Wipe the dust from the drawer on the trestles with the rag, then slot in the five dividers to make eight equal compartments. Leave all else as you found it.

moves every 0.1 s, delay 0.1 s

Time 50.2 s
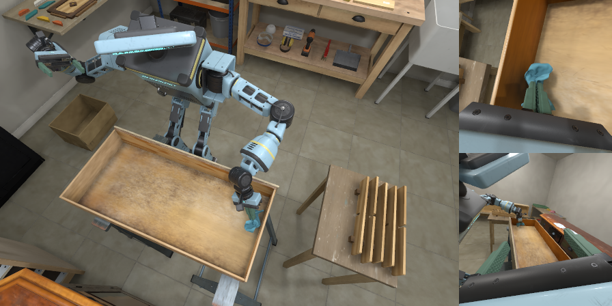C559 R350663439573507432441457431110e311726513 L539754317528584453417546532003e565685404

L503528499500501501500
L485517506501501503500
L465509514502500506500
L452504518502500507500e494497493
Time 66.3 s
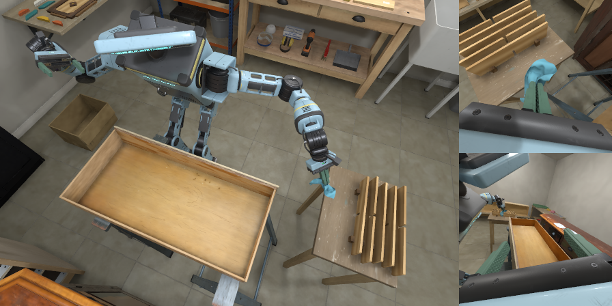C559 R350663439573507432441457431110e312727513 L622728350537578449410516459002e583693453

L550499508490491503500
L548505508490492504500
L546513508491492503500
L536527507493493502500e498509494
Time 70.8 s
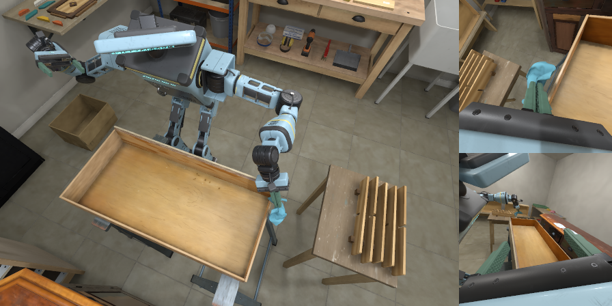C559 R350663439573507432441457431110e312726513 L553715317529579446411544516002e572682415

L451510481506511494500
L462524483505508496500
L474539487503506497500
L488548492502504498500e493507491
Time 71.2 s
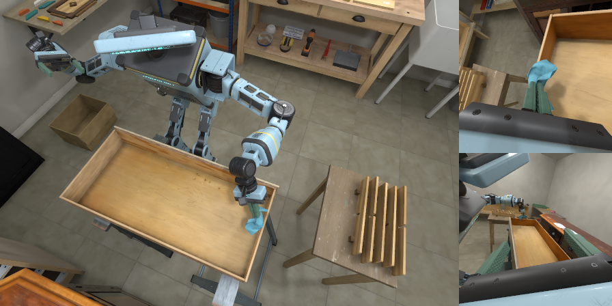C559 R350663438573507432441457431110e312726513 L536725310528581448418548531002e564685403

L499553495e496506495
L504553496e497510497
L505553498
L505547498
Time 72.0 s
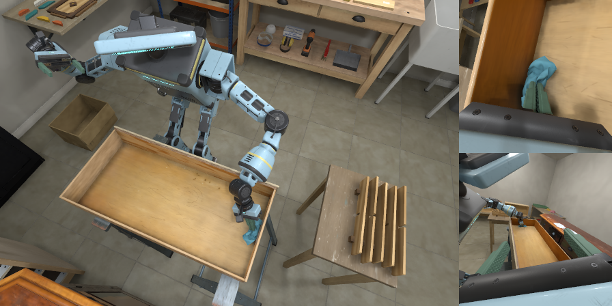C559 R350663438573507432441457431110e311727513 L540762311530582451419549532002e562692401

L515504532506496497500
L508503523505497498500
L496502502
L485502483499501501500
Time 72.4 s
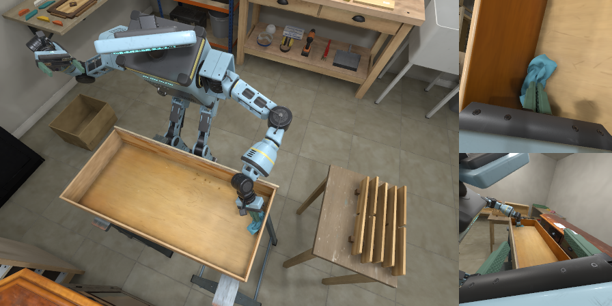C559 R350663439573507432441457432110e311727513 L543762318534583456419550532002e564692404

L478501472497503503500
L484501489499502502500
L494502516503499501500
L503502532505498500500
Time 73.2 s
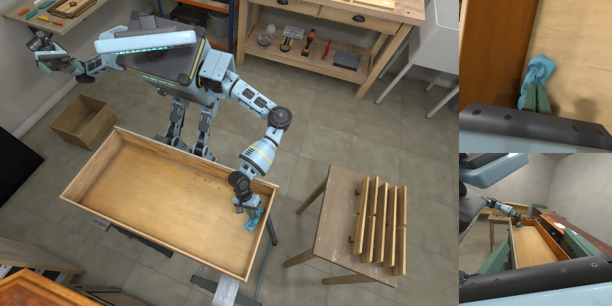C559 R350663439573507432441457432110e311727513 L541762319533584456419549532002e564691404

L475502497499501504500
L460502510501501506500
L457502516502501506500
L469502513502500504500
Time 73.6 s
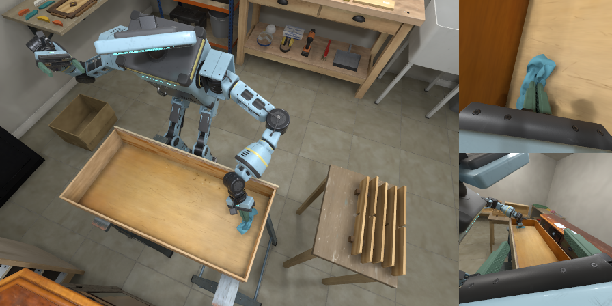C559 R350663439573507432441457431110e311727513 L528763321527586456416543533002e562692401

L484502506502500503500
L494502502
L497502501
hold
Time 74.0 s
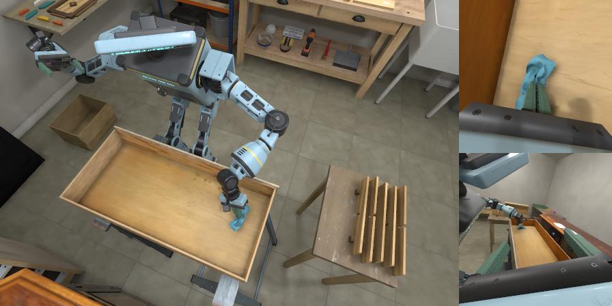C559 R350663439573507432441457431110e311727513 L524763323525587457415541533002e561692401

hold
L496480500
L493458500
L492446499
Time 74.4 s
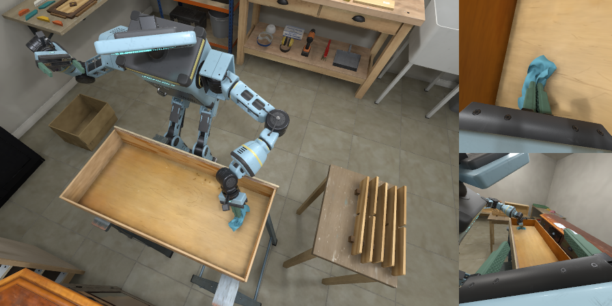C559 R350663438573507432441457431110e311727513 L522754323524587457415540534002e562690401

L494447500e501486500
L500448501499499500500e503484502
L508452503498497501500
L524463507497494503500
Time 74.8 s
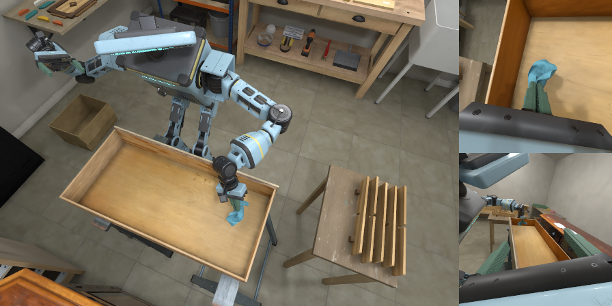C559 R350663438573507432441458431110e311727513 L522731323525586456414540531002e563685402

L539475509495492504500
L548489511494490504500
L550498511494490504500
L551502511494490504500
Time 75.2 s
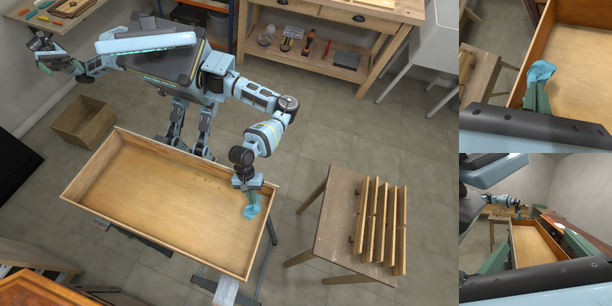C559 R350663439573507432441457431110e311727513 L542725328526584453408537516002e573684416

L551502511494490504500
L552501512494491503500
L552501512493491503500
L551502512493490504500
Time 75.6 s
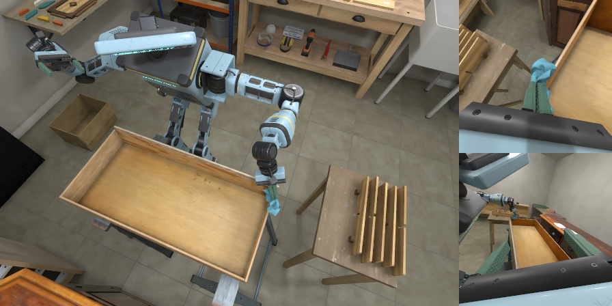C559 R350663439573507432441457431110e311727513 L564725333528581448405532499002e580683432

L551502513494490504500
L551501513494491504500e506502527
L551501513494491504500e504503524
L551502512494490504500e503501521
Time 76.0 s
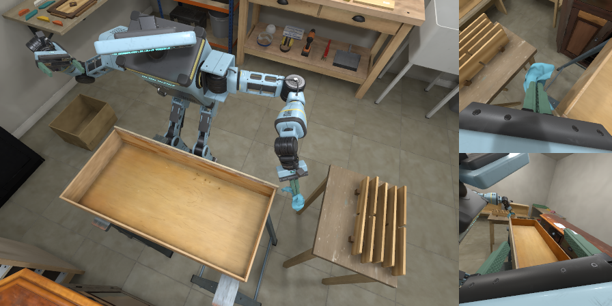C559 R350663439573507432441457431110e311727513 L587726338531578445405525482002e582683445

L551502513494490504500e502501518
L551500513494491504500e502504516
L551502514494491504500
L551501513494491504500
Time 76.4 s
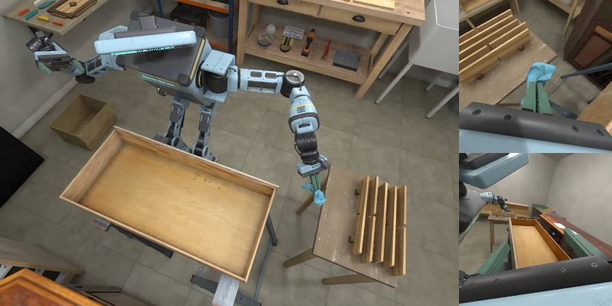C559 R350663439573507432441457432110e312726513 L610726343534575443407517467002e583684452

L550503515495491504500
L551501514494490504500e500505503
L550502514494490503500e500507500
L549507514494491503500
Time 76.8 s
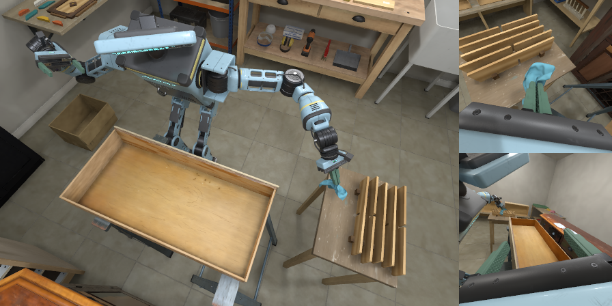C559 R350663439573507432441458431110e311727513 L632727350538572442412508453002e583686454

L547514513494492503500
L538527510496493503500
L527539507497495502500
L515548504498497501500e498514487
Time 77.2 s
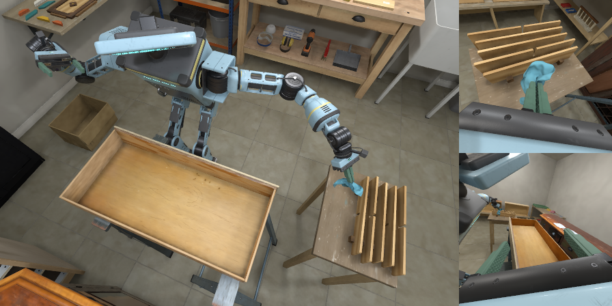C559 R350663439573507432441457431110e311727513 L649738354541570441417500444002e583689449

L505551502e498515487
L500551499e497514484
L499548500e496515484
L499537500
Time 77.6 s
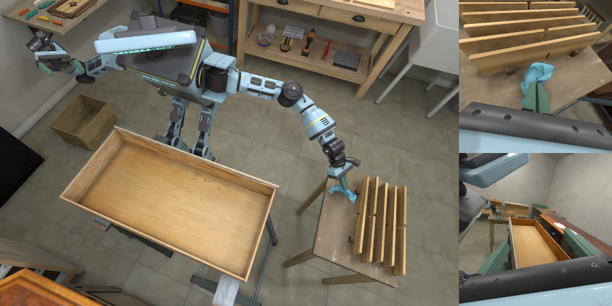C559 R350663439573507432441457431110e311727513 L651760355541569441418500443002e581696443

L500524500
L500514500
L499507501
hold
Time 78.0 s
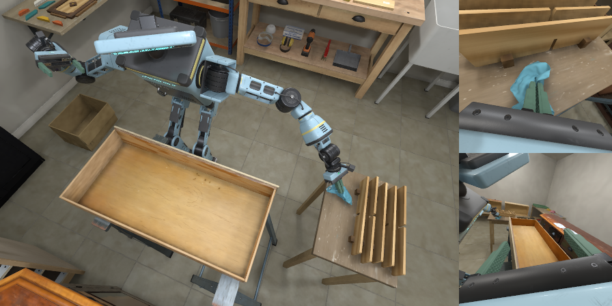C559 R350663439573507432441457431110e311727513 L651767355542569441418500443002e580699440

hold
hold
L500500500500500500532
hold
hold
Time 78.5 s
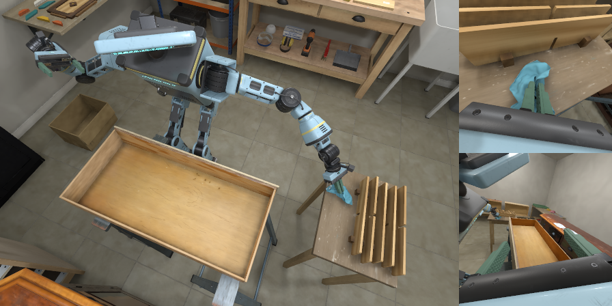C559 R350663439573507432441457431110e311727513 L651767355542569441418500443020e580699440

hold
hold
hold
L499497501
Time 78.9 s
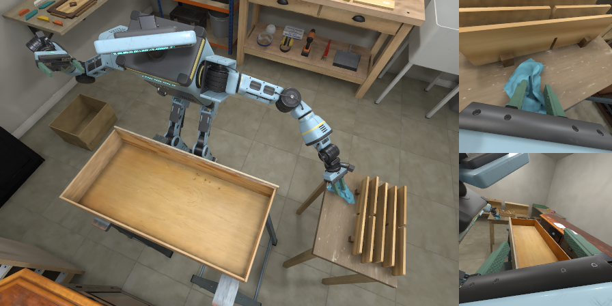C559 R350663439573507432441457431110e311727513 L651767355542569441418500443034e580699440

L497485504e504494514
L497473506e504490523
L496466508
L494460509500502500500
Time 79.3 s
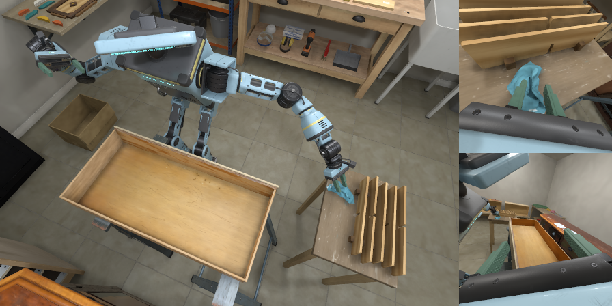C559 R350663439573507432441457431110e311727513 L649757357541570441418500443034e582695448

L493456509499506500500
L493466506499511500500
L494480503499516500500
L494489502498518500500
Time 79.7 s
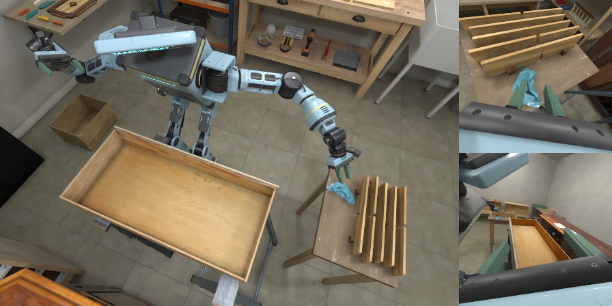C559 R350663439573507432441457431110e311727513 L646743360532569435410500456034e583693457

L493492502498518500500
L493492504498518500500
L493492506498519500500
L492493508498519499500
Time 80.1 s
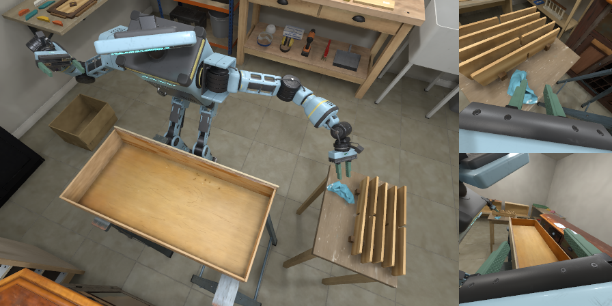C559 R350663439573507432441457431110e311727513 L643739362512567427402499482034e582698457

L491493508498518499500
L492493511499518500500
L491492512499518500500
L491493513498517499500
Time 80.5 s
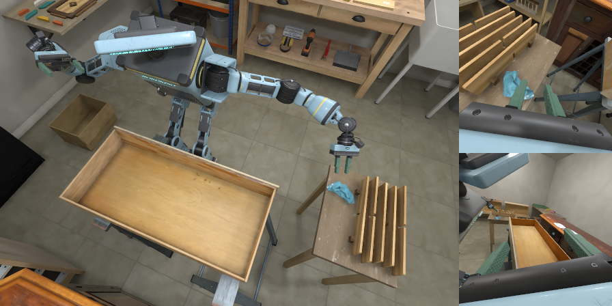C559 R350663439573507432441457431110e311727513 L639736367492565425400499509034e582699455

L493494513498515499500
L496496508499510500500
L498498503500505500500
L499500501
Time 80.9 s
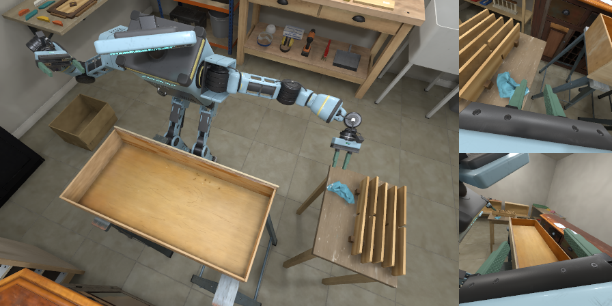C559 R350663439573507432441457431110e311727513 L637734370481564426403500525034e582698452

hold
hold
hold
L500500500 B500503499
B499507498
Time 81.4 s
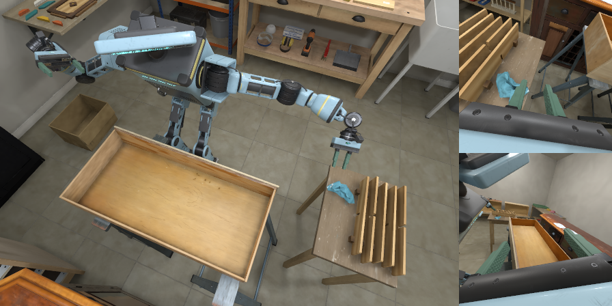C559 R350663439573507432441457432110e312727513 L637734370481564426403500525034e582698452

B499512497
B499516495
B498520494
B498525493
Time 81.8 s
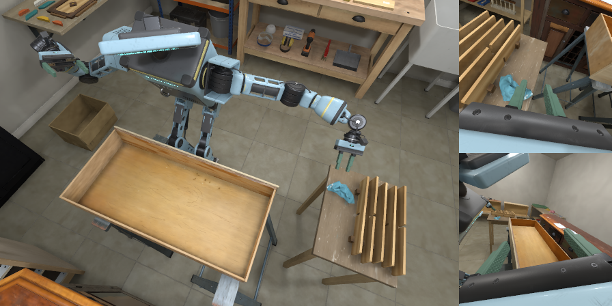C559 R355663438572507431440457432110e318727513 L642734366480564426404500527034e588698448

B498528492
B498531491
B497533490
B497535489
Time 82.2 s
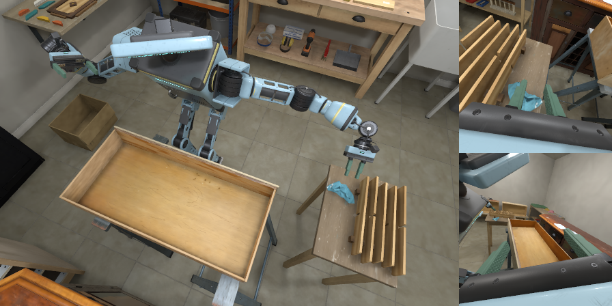C559 R367663436570507429438457434110e332727512 L651734356478564427404500529034e600698440

B497536489
B497537489
B497536489
B498536490
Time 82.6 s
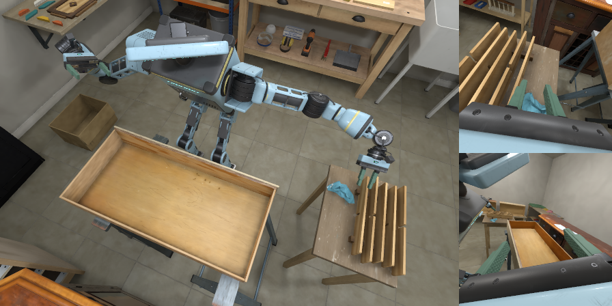C559 R381663434568507427436457436110e348727511 L662734345475564428405500533034e613698430

B498534490
B497532490
B497530491
B498527492
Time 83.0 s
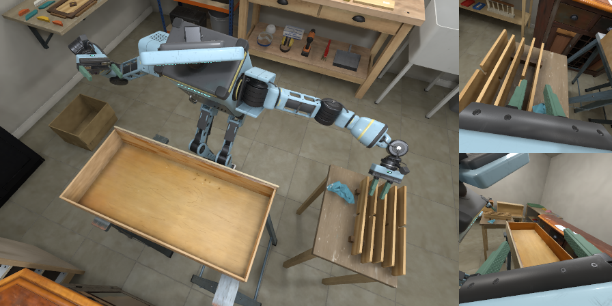C559 R393663432566507425434457438110e362727510 L671734334473564428406500535034e625698421

B499523493
B499519495
B499514496
B499510497
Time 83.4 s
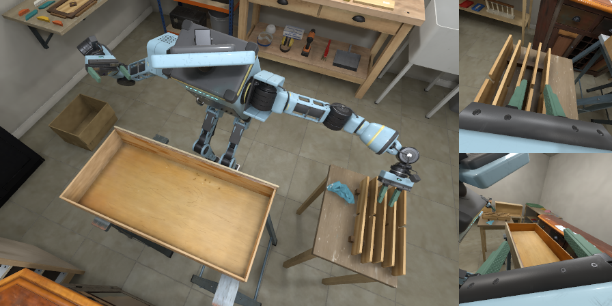C559 R400663430564507424433457439110e371727509 L677734327472564429407500537034e632698415

hold
hold
hold
hold
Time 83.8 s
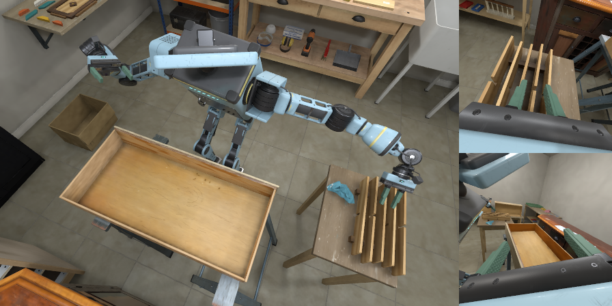C559 R400663430564507424433457439110e372727509 L677734327471564429407500537034e633698414

hold
hold
hold
hold
L498517500507500497500
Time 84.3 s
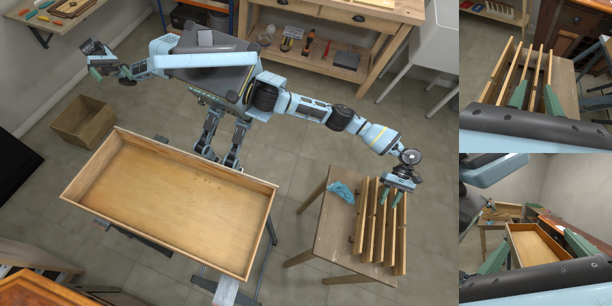C559 R400663430564507424433457439110e372727509 L677734327471564429407500537034e633698414

L497535501514501495500
L497542500514501495500
L498541500510500496500
L498535501
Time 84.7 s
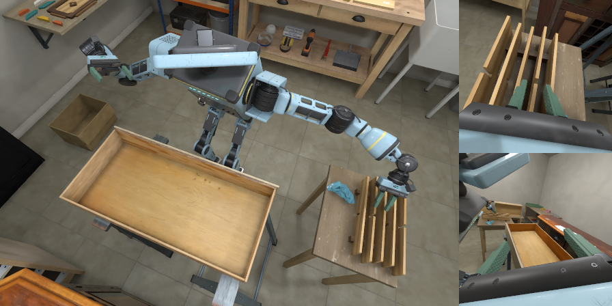C559 R400663430564507424433457439110e372727509 L676748327475577441408500538034e632698409

L499527501501500499500
L500515500
hold
hold
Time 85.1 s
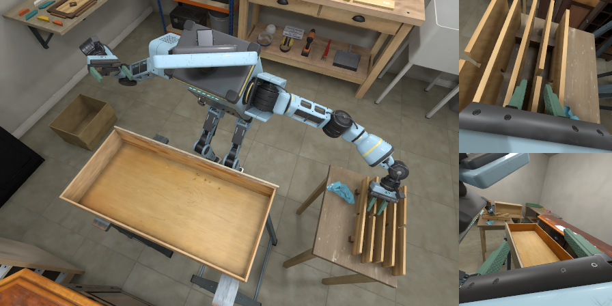C559 R401663430564507424433457439110e372727509 L676758327477579443407500538034e631701408

L500499500500500500465
L500500500
hold
hold
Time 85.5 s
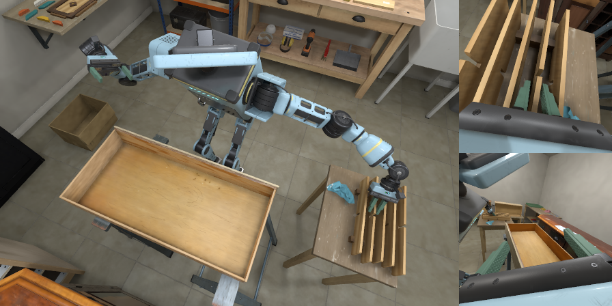C559 R401663430564507424433457439110e372727509 L676758327477579443408500538009e631701408

hold
hold
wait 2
L501488500
L501474500
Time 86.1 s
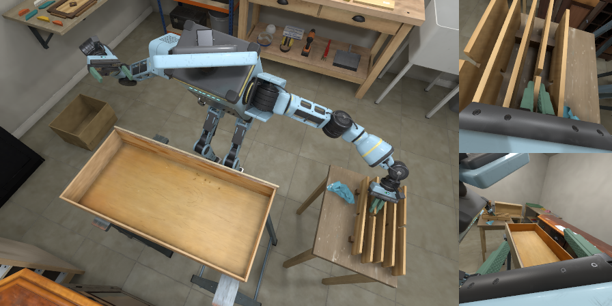C559 R401663430564507424433457439110e372727509 L676756327477579443408500538009e631700408

L501459500e505486510
L501449500
L499446501500500500500
L494446501500501500500
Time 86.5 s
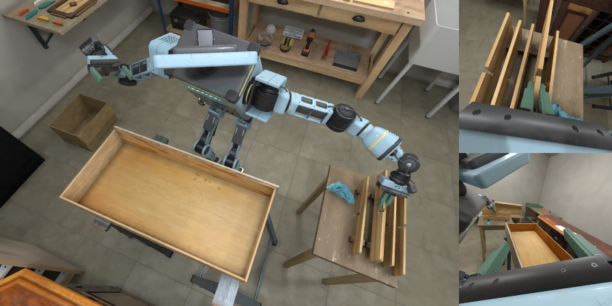C559 R401663430564507424433457439110e372727509 L676736327477579443407500538008e633692412

L483452501499503500500
L470459501499505500500e504494520
L458473502500506500500e503502524
L450486502500507501500
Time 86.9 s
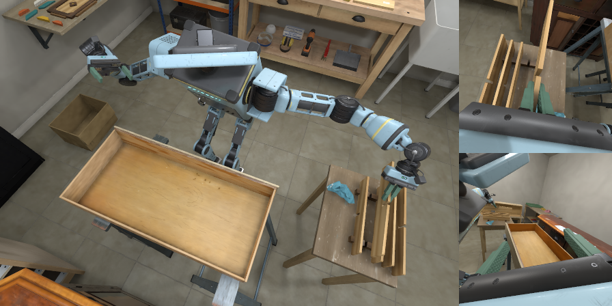C559 R401663430564507424433457439110e372727509 L663718328474579445410501544008e635688421

L446495502499509501500
L445499502499509501500
L444501502500509501500e500505514
L444501502500509501500e500505509
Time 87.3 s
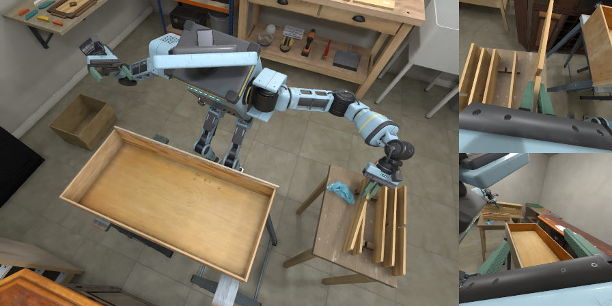C559 R401663430564507424433457439110e372727509 L639717329467579449416501555008e635690430

L445500501500509501500e500503505
L445500499500509501500e500501501
L444501498500509500500e500500496
L444500498500509500500e501500492
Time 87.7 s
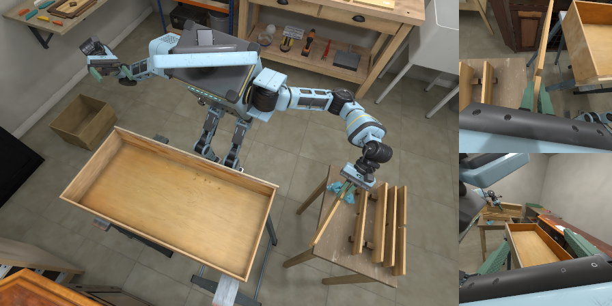C559 R401663430564507424433457439110e372727509 L615717329460579453424500565008e635690430

L445500497500509501500
L445499495500509501500
L446500494500509500500
L446499493499509500500e498498473
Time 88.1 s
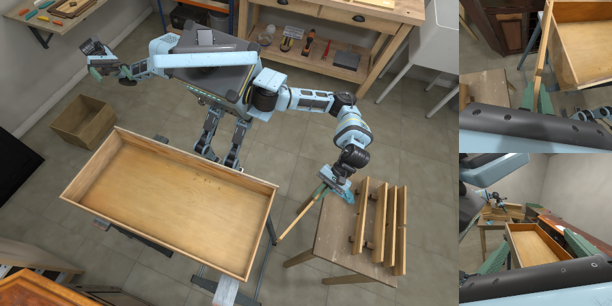C559 R401663430564507424433457439110e372727509 L591717327454579459434500575008e635688423

L446500492500509501500e497500471
L447499491500509501500
L447499491500510500500
L447499491499509500500
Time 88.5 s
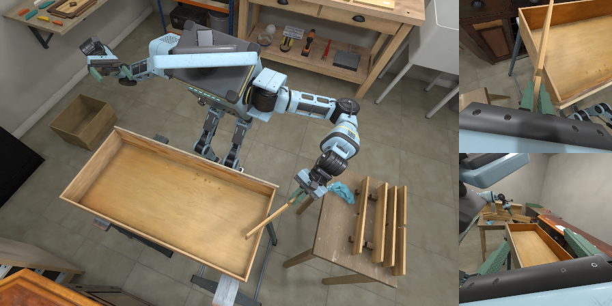C559 R401663430564507424433457439110e372727509 L567718324449579467445500584008e633686409

L446499493499509500500
L447499496500509500500
L446500499500509501500
L445500502500509501500
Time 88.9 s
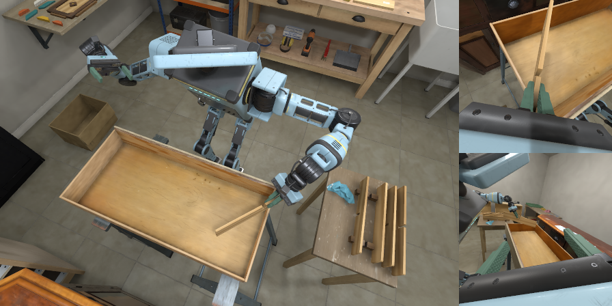C559 R401663430564507424433457439110e372727509 L543718322444579474457500590008e626684392

L446499505500509500500
L447498507499509500500
L447499510499509500500
L447500512500508501500e474495468
